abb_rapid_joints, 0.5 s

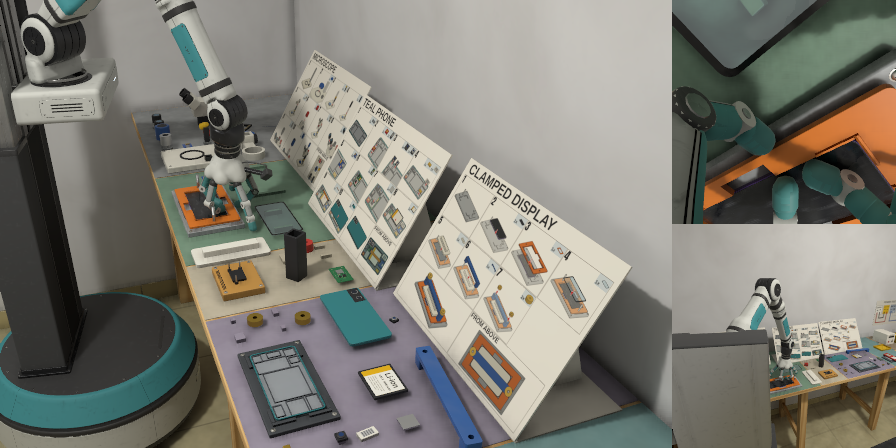R joints 36 45 109 6 34 130, 442 -254 15, -7 12 -99, -99 -16 5, 27, tips 0 -23 132, 112 -36 129, 13 16 130, -11 17 131, -93 -30 143. Torso joints 680. Base. Camera 463 -1791 747, 14 88 -46, 99 -16 -1
MoveAbsJ [35.5,44.8,109.0,6.1,33.6,130.0], vmax, fine, tool0;
g_MoveTo 27.2;
Set_thumb [0.0,-23.4,131.7];
Set_index [111.8,-36.0,129.2];
Set_middle [12.8,16.1,130.2];
Set_ring [-11.5,17.4,131.2];
Set_little [-93.3,-30.1,143.5];
Set_torso [680.2];
Set_base [0.0,0.0,0.0];

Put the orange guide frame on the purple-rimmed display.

MoveAbsJ [35.6,41.9,110.1,5.9,35.5,130.2], vmax, fine, tool0;
g_MoveTo 37.2;
Set_thumb [0.0,-25.0,132.5];
Set_index [112.5,-36.1,129.7];
Set_middle [16.7,23.7,133.8];
Set_ring [-14.3,20.0,131.8];
Set_little [-111.6,-36.6,130.2];
Set_base [0.1,-0.2,0.0];
